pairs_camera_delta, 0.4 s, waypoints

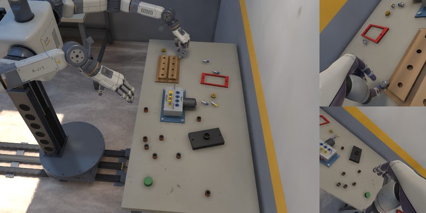R -161 -45 1036, 0 63 77, 100 6 -5, 96, tips 15 -12 123, 21 106 124, 4 106 125, -13 107 122, -28 104 102. L 127 -329 1676, 0 65 76, -84 -42 36, 6, tips 15 -31 124, 16 -62 125, 7 -43 74, -10 -40 66, -22 -39 60. Base. Camera 1144, 0 -63 -77

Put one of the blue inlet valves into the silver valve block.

R: position x=+0 y=+0 z=+0 | L: position x=+2 y=-6 z=+8 rotation rx=+1.0 ry=+1.0 rz=+1.2 thumb thumb_x=+0 thumb_y=+0 thumb_z=+0 index index_x=+0 index_y=+0 index_z=+0 middle middle_x=+0 middle_y=+0 middle_z=+0 ring ring_x=+0 ring_y=+0 ring_z=+0 little little_x=+1 little_y=+0 little_z=-1
